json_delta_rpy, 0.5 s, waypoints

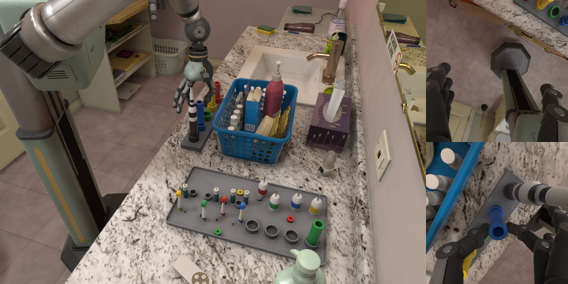R 442 -65 128, 0 -15 -99, -95 -29 5, 19, tips 0 -18 144, 23 79 144, 0 19 146, -23 79 144. L 301 207 345, 0 0 -100, 0 -100 0, 126, tips 0 76 145, 23 -74 147, 0 -74 147, -23 -74 147. Base. Camera 432 -914 670, 5 76 -64, 100 -6 0

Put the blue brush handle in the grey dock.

{"right": {"position": {"x": 0.0, "y": 0.0, "z": -22.0}, "rotation": {"roll": -0.5, "pitch": 0.0, "yaw": 0.0}, "grip": 0.04, "thumb": {"thumb_x": 0.0, "thumb_y": 14.9, "thumb_z": -6.1}, "index": {"index_x": 0.0, "index_y": -0.3, "index_z": 0.1}, "middle": {"middle_x": 0.0, "middle_y": -23.0, "middle_z": -9.7}, "ring": {"ring_x": 0.0, "ring_y": -0.3, "ring_z": 0.1}}, "left": {"position": {"x": 0.3, "y": -0.8, "z": 0.0}, "rotation": {"roll": 0.1, "pitch": 0.0, "yaw": 0.0}}, "base": {"forward": -0.1, "left": 0.0, "turn_left": 0.0}}
